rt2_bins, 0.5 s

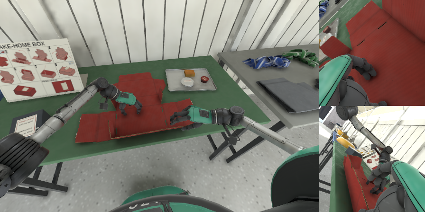R 368 -162 90, 20 62 -76, 23 73 65, 58, tips 15 10 125, 24 83 126, 6 83 125, -10 41 66, -21 39 60. L 538 43 17, 0 0 -100, 0 100 0, 53, tips 19 -11 124, 24 -80 125, 7 -80 125, -10 -40 66, -22 -39 60. Base. Head -11 46. Camera 108 -16 559, 63 -14 -77, -20 -98 1

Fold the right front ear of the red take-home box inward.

0 129 128 127 128 128 128 102 128 128 128 128 128 128 128 128 128 128 128 128 128 128 128 128 128 128 128 128 128 125 124 126 128 127 128 128 128 128 128 128 128 128 128 128 128 128 128 128 128 128
